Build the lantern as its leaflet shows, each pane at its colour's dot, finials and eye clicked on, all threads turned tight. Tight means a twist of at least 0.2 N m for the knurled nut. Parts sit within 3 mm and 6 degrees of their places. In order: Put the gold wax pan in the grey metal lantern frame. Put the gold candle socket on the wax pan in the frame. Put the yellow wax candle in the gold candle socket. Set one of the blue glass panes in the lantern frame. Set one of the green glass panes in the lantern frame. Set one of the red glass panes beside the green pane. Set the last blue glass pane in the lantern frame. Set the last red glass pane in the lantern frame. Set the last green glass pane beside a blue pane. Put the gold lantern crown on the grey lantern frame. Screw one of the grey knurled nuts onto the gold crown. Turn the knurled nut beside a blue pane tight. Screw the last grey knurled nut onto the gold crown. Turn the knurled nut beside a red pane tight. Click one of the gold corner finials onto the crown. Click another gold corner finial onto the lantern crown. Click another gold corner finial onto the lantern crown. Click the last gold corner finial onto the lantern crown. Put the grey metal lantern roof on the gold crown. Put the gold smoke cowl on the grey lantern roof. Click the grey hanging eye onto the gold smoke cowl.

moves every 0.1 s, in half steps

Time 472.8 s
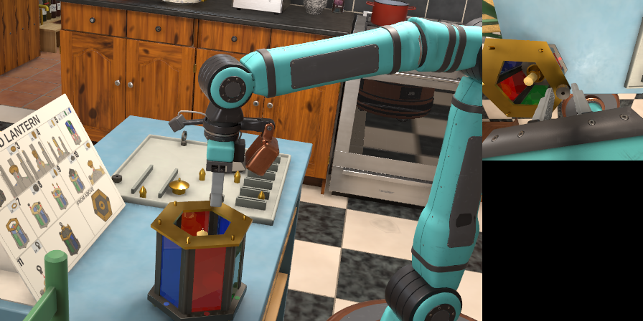C524 R498640520500600500498500600034

hold
hold
R502498502
hold
R502498504
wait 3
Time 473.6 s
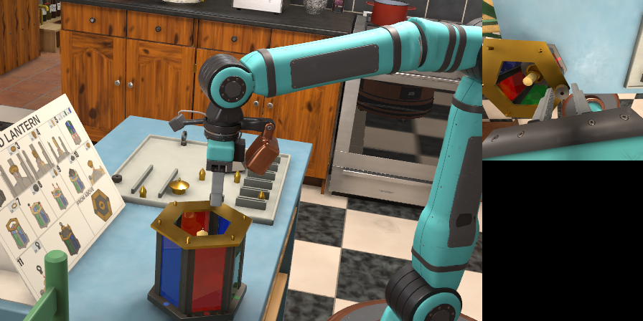C524 R498640520500600500498500600034

R502498500500546500466
R502498500500590500500
R502498500500624500500
R500498502500636500500
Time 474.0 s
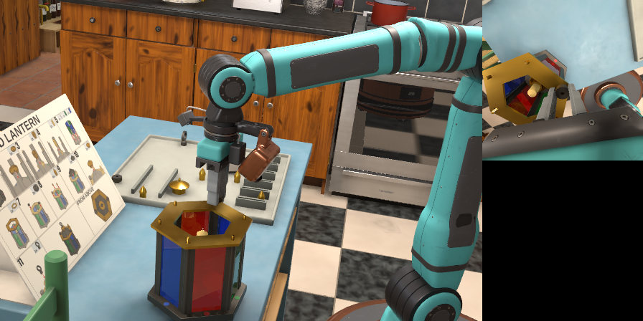C524 R498640520500600500537500593024

R501498502500640500500
R501498502500640500500
R501498501500640500500
R501498503500638500500
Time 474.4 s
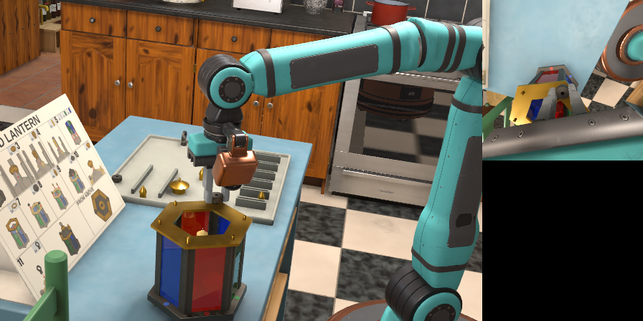C524 R498640520500600500596500527024

R501498503500638500500
R502498502500638500500
R502498502500640500500
R502498502500640500500
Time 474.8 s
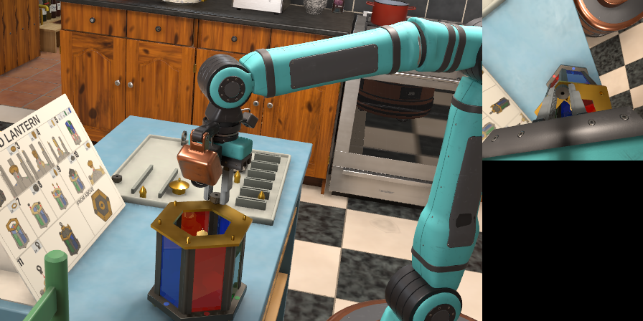C524 R498641520500600500586500449024

R501498502500640500500
R501498502500640500500
R501498501500640500500
R502498501500638500500
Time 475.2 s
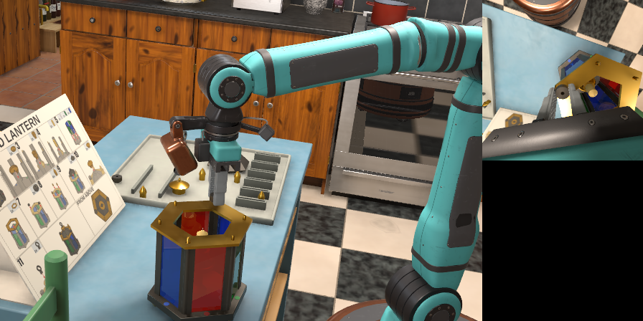C524 R498641520500600500522500402024

R501498503500638500500
R502498502500638500500
R502498502500640500500
R502498501500640500500
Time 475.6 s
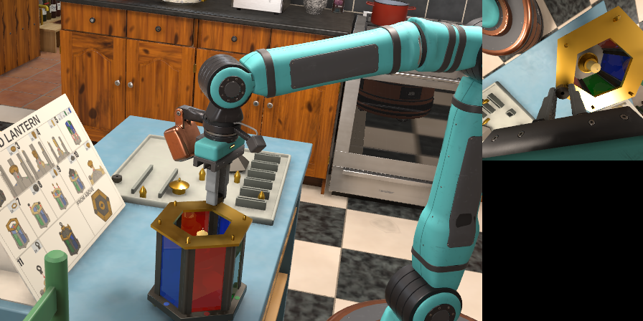C524 R498641520500600500445500417024

R501498502500640500500
R501498502500638500500
R502498501500638500500
R502498501500638500500
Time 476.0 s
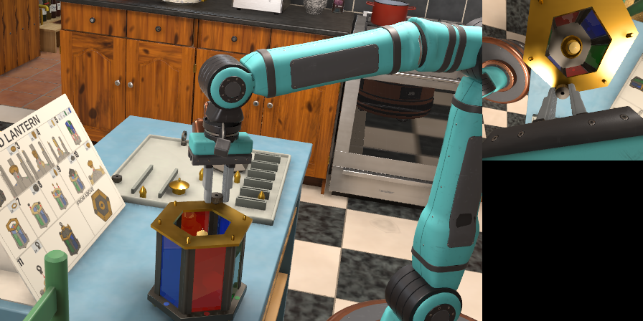C524 R498641520500600500401500483024

R502498501500640500500
R502498502500640500500
R502498502500640500500
R501498502500624500511
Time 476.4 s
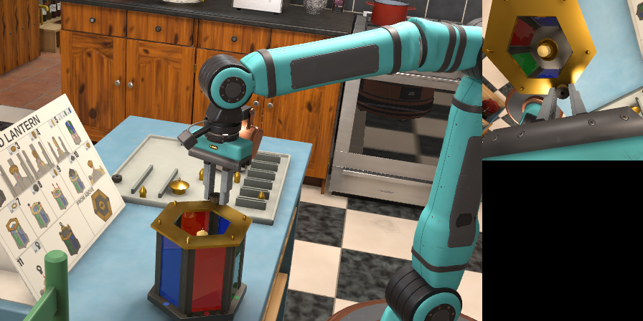C524 R498641520500600500420500560028

R501498502500550500500
R501498501500464500500
R503498500500398500500
R503498500500372500500
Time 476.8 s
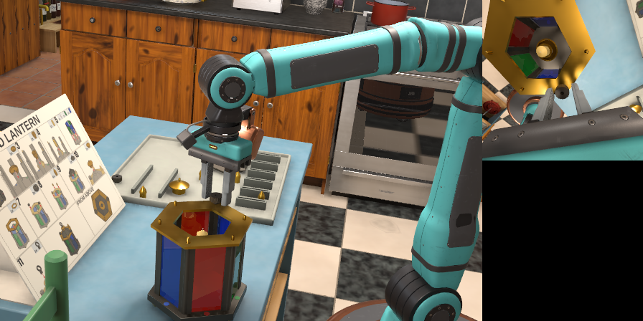C524 R498641520500600500411500545035

R503498501500364500500
R502498499500362500500
R500498500500362500500
R502498500500362500500
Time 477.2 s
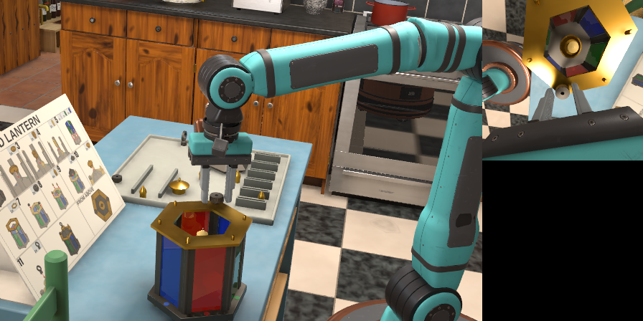C524 R498641520500600500406500467035

R502498500500362500500
R502498501500362500500
R502498501500362500500
R501498501499364501500
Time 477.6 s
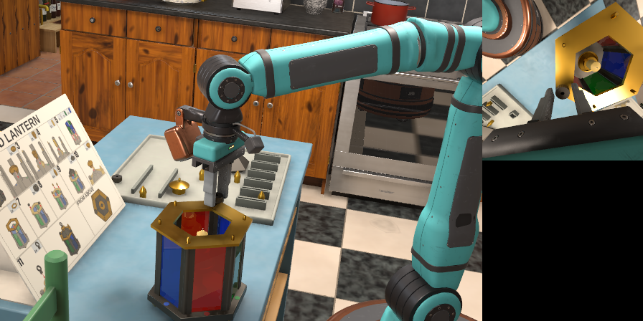C524 R498641520501600500458501409035

R503498501498364501500
R503496501498364501500
R502498502500362500500
R502498502500362500500
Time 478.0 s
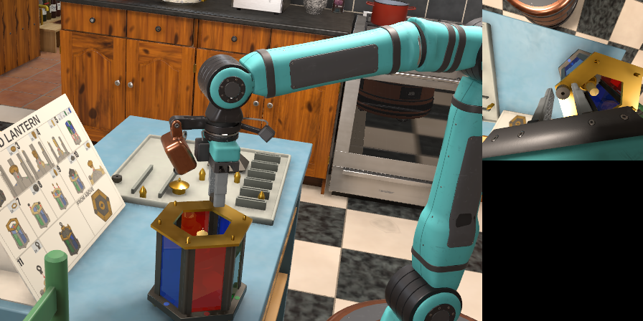C524 R498641520500600500536500407035

R502498501500362500500
R502498501500362500500
R502498501500362500500
R501498502500364500500
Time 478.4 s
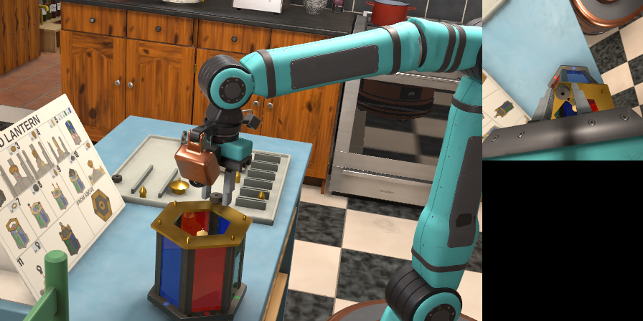C524 R498641520500600501592500462035

R500498500500364500500
R502498499499364498500
R502498500500362498500
R502498500500362500500
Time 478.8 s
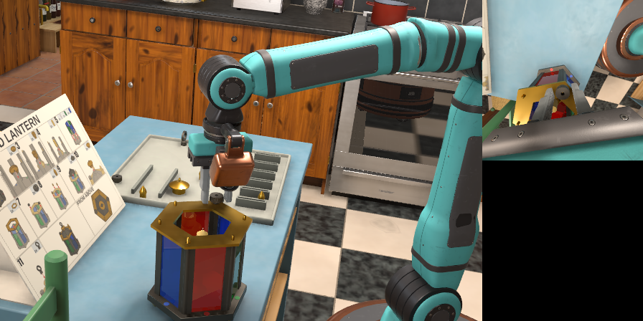C524 R498641520500600500592500539035

R502496501498362499500
R502496501500362500500
R502498501500364500500
R501498502500370500500
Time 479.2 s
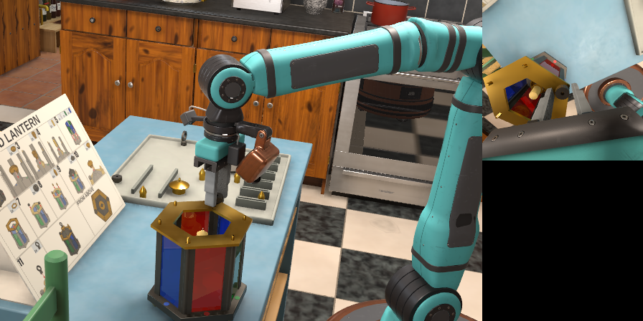C524 R498641520500600500536500593035

R503498501500408500500
R502498499500450500500
R502498500
hold
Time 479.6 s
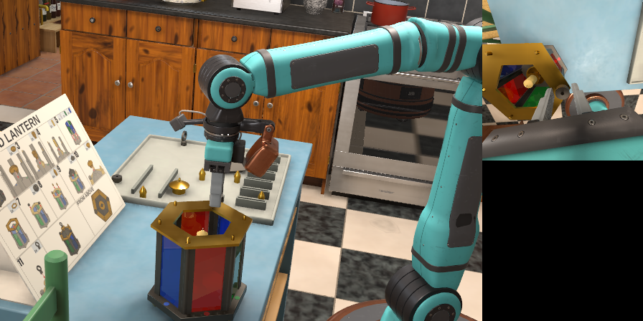C524 R498641520500600500505500600035

hold
hold
R502498502500546500465
R502498500500590500500
R502498500500624500500
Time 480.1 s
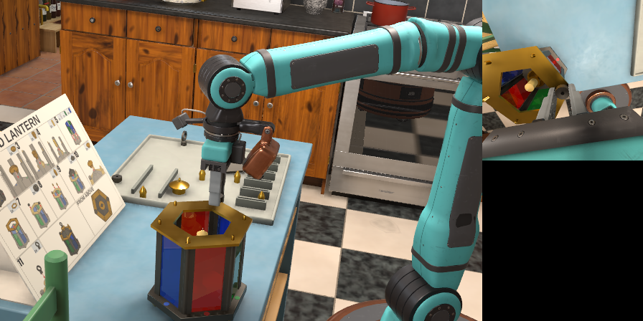C524 R498641520500600500526500597024

R501498502500636500500
R501498502500638500500
R501498502500640500500
R502498501500640500500
